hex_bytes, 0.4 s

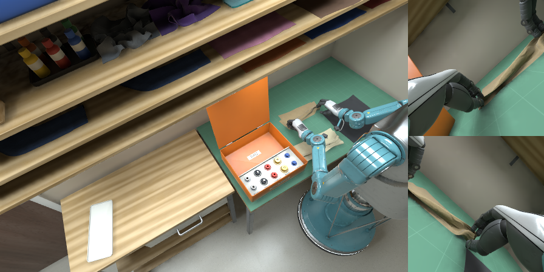R 515 1148 872, -27 82 51, -38 -57 73, 22, tips 16 30 124, 22 67 125, 4 66 125. L 329 1158 776, -27 82 51, 38 58 -72, 0, tips 16 -42 124, 23 -55 126, 5 -52 124. Base. Camera 1178, -13 83 55, 99 16 0

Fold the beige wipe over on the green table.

7627F37CB800800800AA180481380C7FE7E18067FA7D780A800800800800800800FE8800800800800800800800800800800800800
